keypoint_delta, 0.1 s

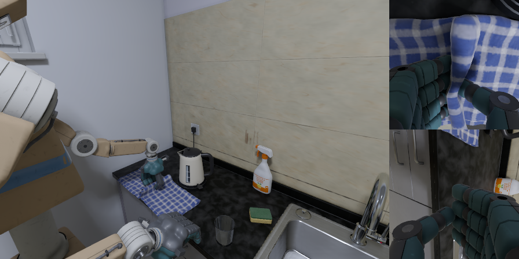R -49 596 514, 44 65 62, 45 -76 47, 0, tips 0 -12 178, 43 7 183, 14 7 183, -14 7 183, -43 7 183. L -255 690 941, 0 100 1, 73 1 -69, 0, tips 0 14 176, 43 -9 181, 14 -9 181, -14 -9 181, -43 -9 181. Camera 1515, -1 34 94, 100 3 0

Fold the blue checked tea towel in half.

R500500500500500500500500500t500500500i500499500m500502500r500502500l500499500 L500498500500500499500500499t500485493i500507497m500507497r500507497l500507497
